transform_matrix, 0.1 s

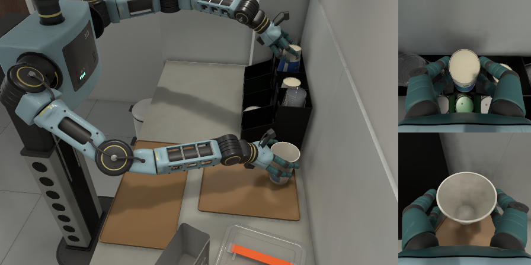R 749 -98 100, 74 44 -50, 51 -86 0, 96, tips 19 -56 131, 19 56 131, -19 56 132, -19 -56 131. L 769 265 275, 76 0 -64, 0 -100 0, 46, tips 19 31 130, 19 -31 131, -19 -32 131, -19 32 131. Base. Camera 591 -845 855, -10 74 -67, 99 13 0
right matrix: 0.430 0.513 0.743 0.749 0.257 -0.859 0.444 -0.098 0.865 0.000 -0.501 0.100; gripper: 0.096; thumb: 0.019 -0.056 0.131; index: 0.019 0.056 0.131; middle: -0.019 0.056 0.132; ring: -0.019 -0.056 0.131
left matrix: 0.644 0.002 0.765 0.769 0.004 -1.000 0.000 0.265 0.765 0.003 -0.644 0.275; gripper: 0.046; thumb: 0.019 0.031 0.130; index: 0.019 -0.031 0.131; middle: -0.019 -0.032 0.131; ring: -0.019 0.032 0.131
base: 0.000 0.000 0.000

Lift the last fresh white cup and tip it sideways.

right matrix: 0.429 0.509 0.746 0.753 0.258 -0.861 0.439 -0.095 0.866 0.004 -0.501 0.097; middle: -0.019 0.056 0.131
left matrix: 0.644 0.001 0.765 0.769 0.003 -1.000 -0.001 0.266 0.765 0.003 -0.644 0.248; gripper: 0.031; thumb: 0.019 0.028 0.130; index: 0.019 -0.027 0.130; middle: -0.019 -0.028 0.130; ring: -0.019 0.029 0.131
